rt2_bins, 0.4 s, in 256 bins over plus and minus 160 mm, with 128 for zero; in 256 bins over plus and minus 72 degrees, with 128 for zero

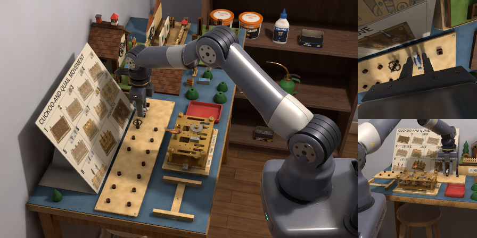R 541 -392 37, -1 0 -100, -24 -97 0, 26. Camera 461 956 1160, -3 -76 -65, -100 3 0

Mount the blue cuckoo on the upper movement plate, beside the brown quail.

0 128 128 127 128 128 128 255
